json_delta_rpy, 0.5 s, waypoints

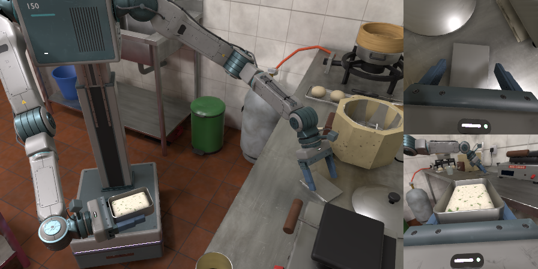R 635 176 85, -26 97 -1, 97 26 -1, 75. L 576 764 34, 56 25 -79, 41 -91 0, 92. Camera 1233 258 793, -78 13 -62, 16 99 0

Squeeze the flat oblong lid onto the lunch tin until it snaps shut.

{"right": {"position": {"x": -0.1, "y": 0.2, "z": 1.1}, "rotation": {"roll": 0.2, "pitch": -0.2, "yaw": -0.1}, "grip": 0.59}, "left": {"position": {"x": 13.0, "y": 6.0, "z": -18.0}, "rotation": {"roll": 0.1, "pitch": 0.0, "yaw": 0.0}}}
